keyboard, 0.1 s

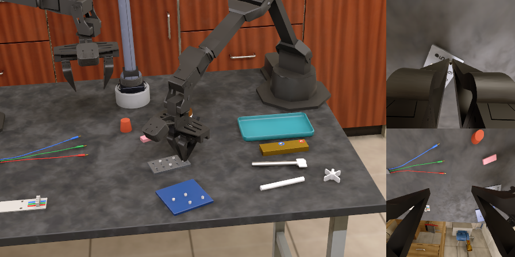R -271 696 1398, -2 100 -1, 98 3 21, 66. L -49 871 1339, 0 100 -1, 74 0 -67, 5. Camera 1690, -1 51 86, 100 3 0

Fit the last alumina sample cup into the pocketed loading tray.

L> x5
